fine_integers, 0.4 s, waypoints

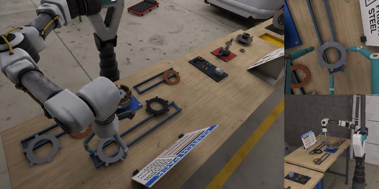R 666 -329 53, 0 1 -100, 72 -69 -1, 123, tips 0 -68 199, 59 34 200, -59 34 199. Base. Camera 894 -400 621, -49 43 -76, 59 80 8
66638,-32883,5284,-28847,-12289,7,12307,0,-6824,19932,5881,3391,19961,-5858,3389,19942,0,0,0

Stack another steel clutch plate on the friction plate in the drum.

66754,-32995,2395,-28885,-12283,-68,12364,0,-6846,19930,5916,3400,19958,-5894,3399,19938,6,12,2
